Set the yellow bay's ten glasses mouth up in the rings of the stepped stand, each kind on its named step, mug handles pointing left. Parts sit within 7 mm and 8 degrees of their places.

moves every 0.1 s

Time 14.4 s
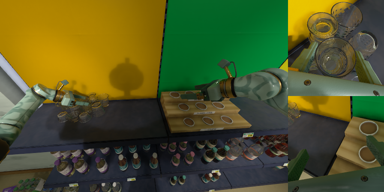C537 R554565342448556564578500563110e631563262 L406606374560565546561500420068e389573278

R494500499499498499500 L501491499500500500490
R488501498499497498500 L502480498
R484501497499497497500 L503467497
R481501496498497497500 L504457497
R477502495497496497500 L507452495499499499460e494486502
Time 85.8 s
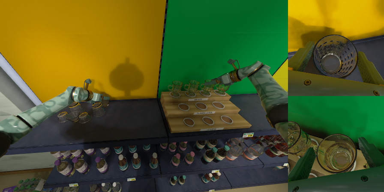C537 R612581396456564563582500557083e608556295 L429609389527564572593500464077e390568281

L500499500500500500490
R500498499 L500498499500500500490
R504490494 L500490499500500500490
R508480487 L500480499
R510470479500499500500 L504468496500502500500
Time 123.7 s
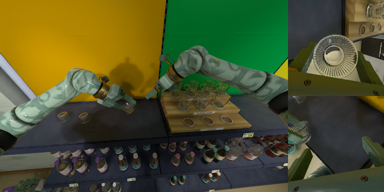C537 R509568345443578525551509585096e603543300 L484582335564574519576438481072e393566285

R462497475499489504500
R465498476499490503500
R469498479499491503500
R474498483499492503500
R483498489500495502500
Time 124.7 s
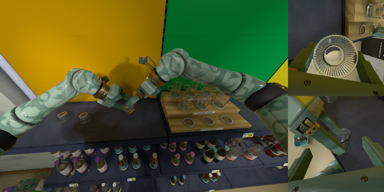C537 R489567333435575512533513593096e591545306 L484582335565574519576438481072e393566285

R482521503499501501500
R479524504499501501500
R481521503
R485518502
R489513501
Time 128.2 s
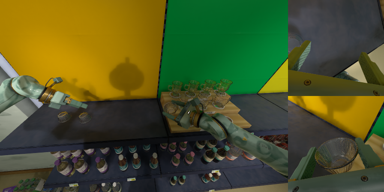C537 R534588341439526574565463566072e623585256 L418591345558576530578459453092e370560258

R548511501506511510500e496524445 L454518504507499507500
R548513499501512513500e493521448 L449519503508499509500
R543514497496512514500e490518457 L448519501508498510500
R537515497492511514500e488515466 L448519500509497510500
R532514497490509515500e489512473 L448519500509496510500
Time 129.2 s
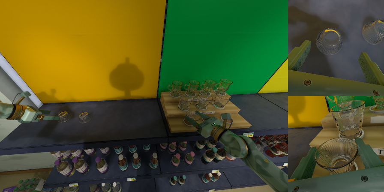C537 R567603343456517588589500545072e618596228 L368610346530577556589499454092e365559245

Re499502504
hold
hold
hold
hold
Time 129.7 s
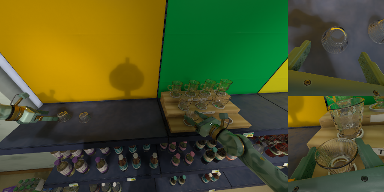C537 R566604344456517588590500545072e618596229 L367610346529577556589500455092e365559245

R500505501499500500500 L503509508
R501509501498500499500 L507519515
R501509501 L511524520501500500500
R500508501 L511524520
R500507500 L509521516
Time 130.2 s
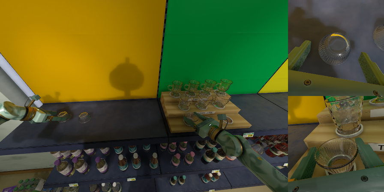C537 R567608345456519588590500545072e618597229 L371620353529577557589500454092e369565252

R500505499 L506515511
L503510506
L501507503
L500504501
R500500500
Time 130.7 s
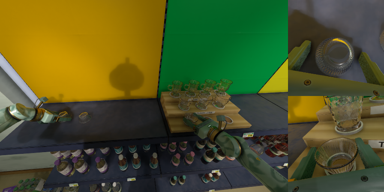C537 R567609345456519588590500545072e618597229 L372625357529577557589500454092e372569256

hold
R500500500500500500515 L500501500500500500492
hold
L501501500500500500492
hold
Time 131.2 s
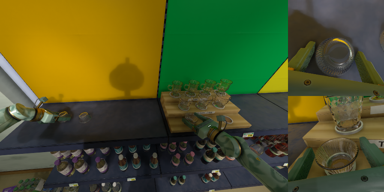C537 R567610345456519588590500545087e618597229 L372625357529577557589500455077e372569256

L501501500500500500492
hold
L500501500500500500492
hold
L500501500500500500492
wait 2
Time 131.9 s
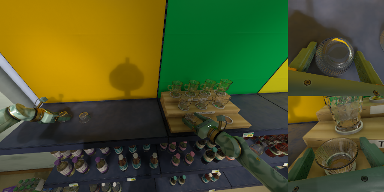C537 R567610345456519588590500545087e618597229 L372625357529577557589500455072e372569256

R503495493 L501492500499500501500
R507489485 L502482500498500500500
R511484478 L511474498497498497500
R511481474500500501500 L522474494495496494500
R499479474500500506500 L534478492493493490500
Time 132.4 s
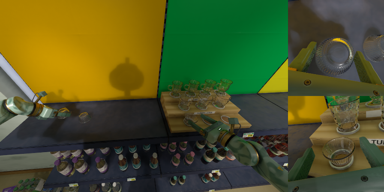C537 R570603335456519588589502545087e622591221 L379615356531578554591493459072e370565255

R486479478499499511500 L540483491492492487500
R477481486498498513500e491508491 L543486491491491486500
R472484491497498514500e486515497 L543487492490491486500
R471486493497498514500e480521499 L544487492490491486500
R471487494497498514500e477522500 L544486491491491486500
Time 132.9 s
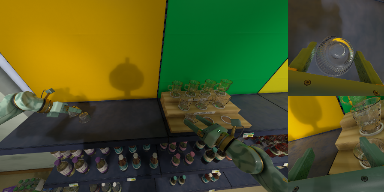C537 R557594328450511586585525546087e615597215 L402608351541578547591464479072e369563253

R471487494497498514500e477521502 L544486490491491486500
R472487494497498514500e477520502 L544486490490491486500
R474488494497498514500e477519502 L544486491490491487500
R475488495496498513509e477517503 L543485492491491487500
R476489496495497513500e478515504 L544486492491491486500
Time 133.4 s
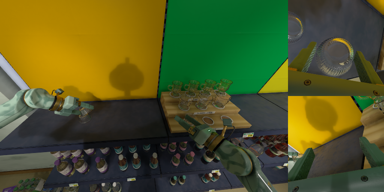C537 R543587326445504584574549546096e602608216 L425600346552574542581442503072e370564255

R477489496495497513500e478514505 L544486491490491486500
R478490496495497513500 L543486491490491486500
R479491496495497513500 L543485492491491486500
R480490497495497513500 L544485492491491486500
R481491497494496513500 L544485492491491487500
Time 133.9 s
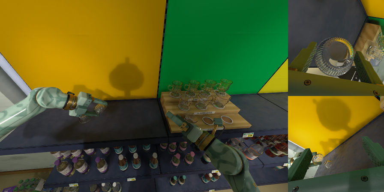C537 R532582324441497580557569544096e589615219 L449593342563567539562426527072e374568260

R482491497494496513500 L543485492491491487500
R483492497494496512500 L543485492491491486500
R483492498494496512500 L543485492490491486500
R483492498494496512500 L543485492490491486500
R484492498493497512500 L543485492491491487500
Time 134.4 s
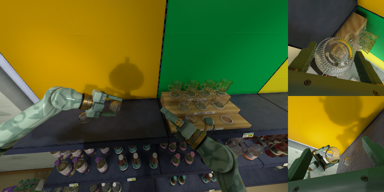C537 R522578323436492577536585538096e578619221 L472585337572557539536421550072e381574268

R484492497493496513500 L543485492491491487500
R483491497494496513500 L543485492490490486500
R484492498494496512500 L542485492490490486500
R485493498494497511500 L541485492491491487500
R487493498495497510500 L539486493492492488500
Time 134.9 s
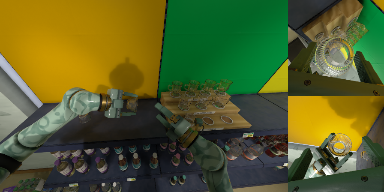C537 R514574322434486574514595530096e566621222 L494577333577547543507426567072e394583276

R489494498496497508500 L533488494493493489500
R491495498496498507500 L525491495494494491500
R495497499 L514495497
L505498498
L500499499500500500500
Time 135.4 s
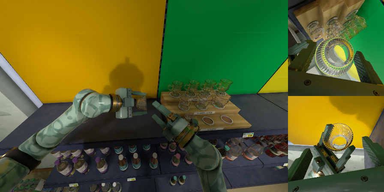C537 R511572322433484573505597526096e560621223 L503574332579542545495431572072e404587280

hold
hold
hold
R490499510500499501500
R479498521e484502525
R476497525499500501500e485502529
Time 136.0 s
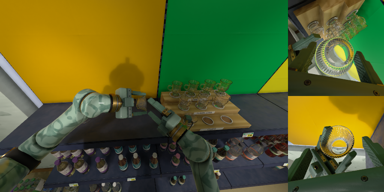C537 R506572326433484572504597526096e557621228 L503574332579542545495431572072e403587281

R479497522e491501527
R484497517e497500524
R489497512e497499518 L501499499
R494498506
hold
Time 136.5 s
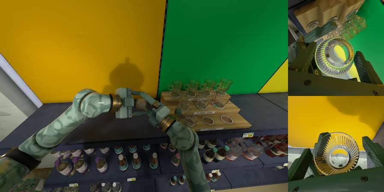C537 R499570335433484573504597525096e554621238 L503574332579542545495431572072e403587280

hold
R500500500500500500492
hold
R501499499500500500492
hold
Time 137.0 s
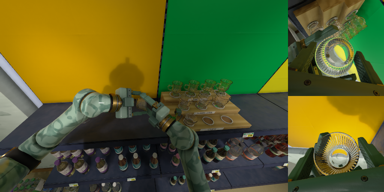C537 R499570334433484573504597525081e554621238 L503574332579542545495431572072e403587280

R500500500500500500492
R500500500
R500500500500500500492
hold
R500500499500500500492 L500499499500500500517
